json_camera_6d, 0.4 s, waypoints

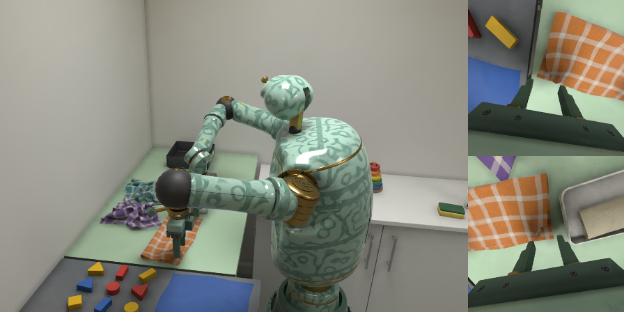R -132 196 1539, -3 91 41, 14 -40 91, 44. L -172 289 1323, -3 91 41, 15 -40 91, 50. Base. Camera 857, 3 -91 -40
{"right": {"position": [-0.132, 0.196, 1.539], "rotation": [-0.990, -0.084, 0.118, 0.142, -0.398, 0.906], "gripper": 0.044}, "left": {"position": [-0.172, 0.289, 1.323], "rotation": [-0.989, -0.089, 0.121, 0.147, -0.398, 0.906], "gripper": 0.050}, "base": [0.000, 0.000, 0.000]}

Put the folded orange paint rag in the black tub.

{"right": {"position": [-0.144, 0.202, 1.523], "rotation": [-0.988, -0.091, 0.127, 0.152, -0.397, 0.905], "gripper": 0.044}, "left": {"position": [-0.170, 0.286, 1.310], "rotation": [-0.989, -0.089, 0.121, 0.147, -0.398, 0.906], "gripper": 0.050}, "base": [0.000, 0.000, 0.000]}
